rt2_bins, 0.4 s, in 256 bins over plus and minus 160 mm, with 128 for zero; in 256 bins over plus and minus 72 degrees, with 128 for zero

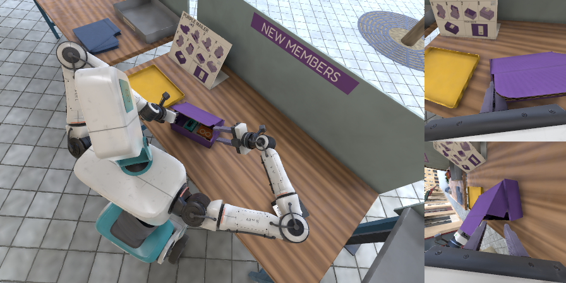R 412 -150 174, 15 78 -60, -30 -55 -78, 50. L 443 110 113, 65 -1 -76, 2 -100 2, 2. Base. Camera -86 -295 986, 48 16 -86, 47 -88 10

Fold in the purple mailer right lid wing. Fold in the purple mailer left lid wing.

0 124 124 152 187 161 139 155 128 128 128 128 128 128 255 128 128 128
